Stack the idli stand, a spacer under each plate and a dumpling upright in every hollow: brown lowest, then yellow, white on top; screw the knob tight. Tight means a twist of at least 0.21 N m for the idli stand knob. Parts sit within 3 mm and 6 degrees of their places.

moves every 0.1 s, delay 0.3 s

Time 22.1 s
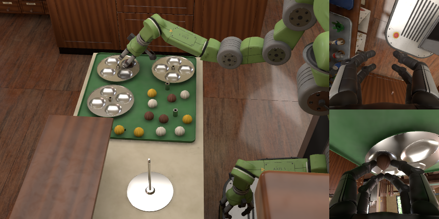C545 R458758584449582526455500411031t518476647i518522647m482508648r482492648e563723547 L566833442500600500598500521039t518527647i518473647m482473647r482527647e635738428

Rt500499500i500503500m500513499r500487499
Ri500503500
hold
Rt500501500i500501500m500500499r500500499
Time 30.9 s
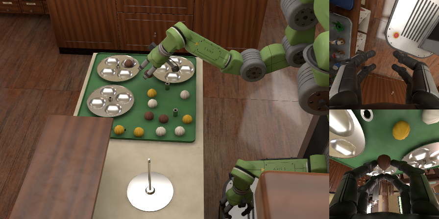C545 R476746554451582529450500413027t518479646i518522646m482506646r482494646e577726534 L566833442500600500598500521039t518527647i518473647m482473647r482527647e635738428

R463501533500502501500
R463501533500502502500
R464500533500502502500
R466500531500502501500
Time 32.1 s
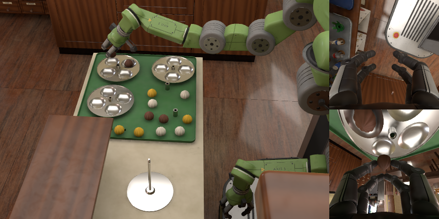C545 R440748587453582532444500417027t518479646i518522646m482506646r482494646e545706550 L567833442500600500598500521039t518527647i518473647m482473647r482527647e635738428

hold
hold
hold
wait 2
R501498499
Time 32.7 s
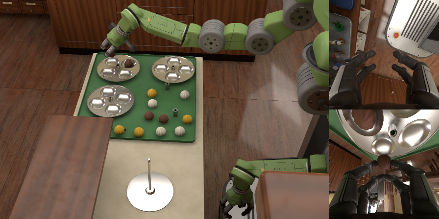C545 R440748587452582532444500417027t518479646i518522646m482506646r482494646e544706550 L566833442500600500598500521039t518527647i518473647m482473647r482527647e635738428

hold
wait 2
R502508500501501500500
R502517500
R501520499
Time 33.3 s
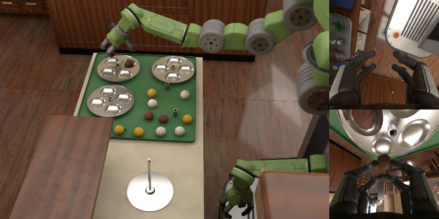C545 R440747587452582532444500417027t518479646i518522646m482506646r482494646e544706550 L566833442500600500598500521039t518527647i518473647m482473647r482527647e635738428

R500518499
R501513499
R502509499t500504499i500494499m500495498r500505498
Rt500501499i500498499m500498499r500502499
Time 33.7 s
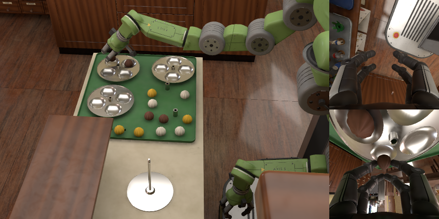C545 R440755587453582533443501418027t518479646i518522646m482506646r482494646e545708549 L566833442500600500598500521039t518527647i518473647m482473647r482527647e635738428

Rt500499500i500501500m500501500r500499500
R501499500t500499500i500501500m500501500r500499500
Rt500498500i500502500m500502500r500498500
Rt500498500i500502500m500502500r500498500
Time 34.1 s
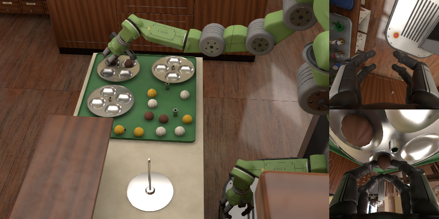C545 R440758587453582533443500417030t518477646i518523647m482507646r482493646e545710549 L566833442500600500598500521039t518527647i518473647m482473647r482527647e635738428

Rt500494500i500505500m500507500r500493500
Ri500505500m500514500r500486500
Rt500497500i500505500m500516500r500484500
Rt500499500i500504500
Ri500504500
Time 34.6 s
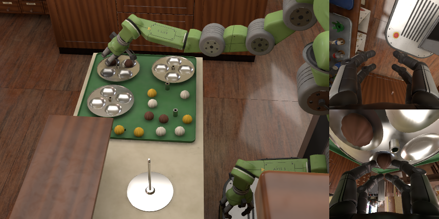C545 R440758587453582533443500418035t518475647i518525647m482510646r482490646e545710549 L566833442500600500598500521039t518527647i518473647m482473647r482527647e635738428

Ri500504500
Rt500501500i500500501m500499500r500501500
Rt500504500i500494500m500493499r500507499
Rt500505499i500491499m500491498r500509498
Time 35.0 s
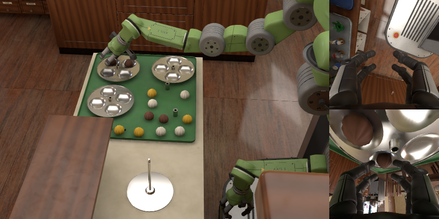C545 R440758587453582533443500418039t518473646i518528646m482525646r482475646e545710549 L566833442500600500598500521039t518527647i518473647m482473647r482527647e635738428

R501498500
R500489500t500501499i500497499m500499499r500501499
R501481499t500497500i500503500m500507501r500493501
R502474497t500495501i500507501m500511502r500489502
R504473494t500495501
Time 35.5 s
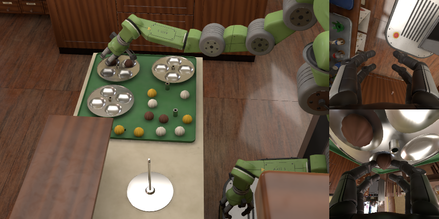C545 R440758587453582533444500417031t518476646i518523646m482518645r482482645e545710549 L566833442500600500598500521039t518527647i518473647m482473647r482527647e635738428

R509480484
R515488473
R520496464
R523499457
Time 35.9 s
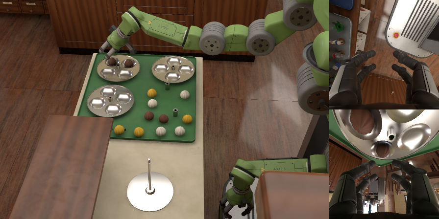C545 R441747585452582533444500417039t518472646i518527646m482527646r482473646e546708547 L566833442500600500598500521039t518527647i518473647m482473647r482527647e635738428

R524502454e521514478 Le499501500
R524502454e521511479 Le500502500
R525502454
R525503454
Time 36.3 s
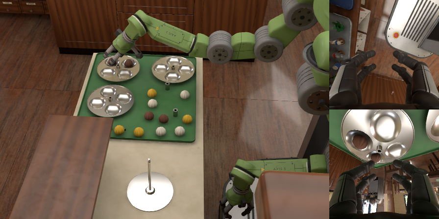C545 R448746571452582533444500417041t518472646i518528646m482528646r482472646e552714541 L566833442500600500598500521039t518527647i518473647m482473647r482527647e635738428

R524502454
R524502454
R525502454
R525503453
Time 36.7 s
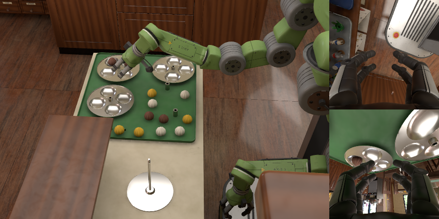C545 R459746551452582533444500417041t518472646i518528646m482528646r482472646e562720532 L567833442500600500598500521039t518527647i518473647m482473647r482527647e635739428

R524502454
R524502455
R523502457
R522502461
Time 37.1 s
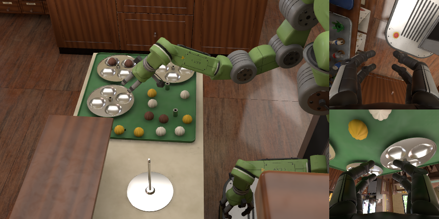C545 R469747530452582533444500417041t518472646i518528646m482528646r482472646e570723524 L566833442500600500598500521039t518527647i518473647m482473647r482527647e635739428

R516501472
R510501484
R505500492
R503500495
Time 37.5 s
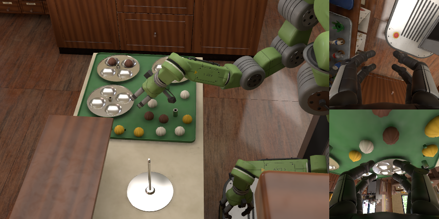C545 R479748511452582533444500417041t518472646i518528646m482528646r482472646e575725518 L566833442500600500598500521039t518527647i518473647m482473647r482527647e635739428

R502500497
R502500498
hold
hold
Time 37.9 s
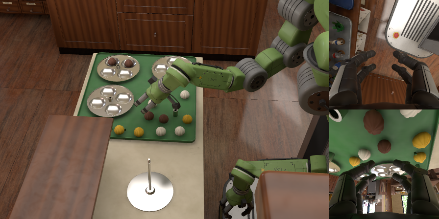C545 R481748506453582533443500418041t518472646i518528646m482528646r482472646e576725516 L566833442500600500598500521039t518527647i518473647m482473647r482527647e635739428

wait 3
R501500501
hold
hold
R501499501
hold
R501500501
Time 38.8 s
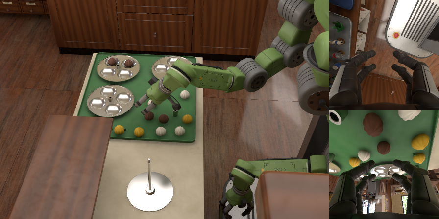C545 R482749505453582533444500417041t518472646i518528646m482528646r482472646e576725516 L566833442500600500598500521039t518527647i518473647m482473647r482527647e635739428

R501507501
R501513501
R501516501
R501516500
R502515500
R501512500
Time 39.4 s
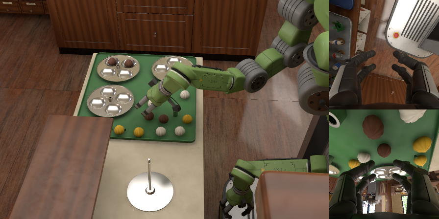C545 R482753506453582533443501418041t518472646i518528646m482528646r482472646e577727517 L566833442500600500598500521039t518527647i518473647m482473647r482527647e635739428

R501507500
hold
hold
Rt500502500i500498500m500498500r500502500
